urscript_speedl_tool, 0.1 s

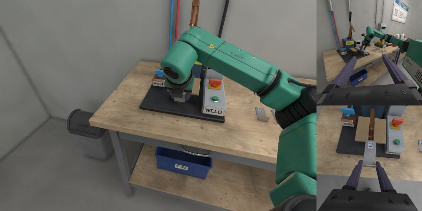R 80 335 474, 15 82 56, 97 -1 -25, 39. L -268 187 140, 82 7 56, 57 -13 -81, 80. Camera 503, 0 62 78, 100 0 0

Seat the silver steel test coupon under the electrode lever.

speedl(in_tool([0.150, -0.002, 0.126, 0.06, 0.06, -0.08]), a=5) # right
rq_move(161) # right
speedl(in_tool([0.000, 0.000, 0.000, 0.00, 0.00, 0.00]), a=5) # left
rq_move(0) # left
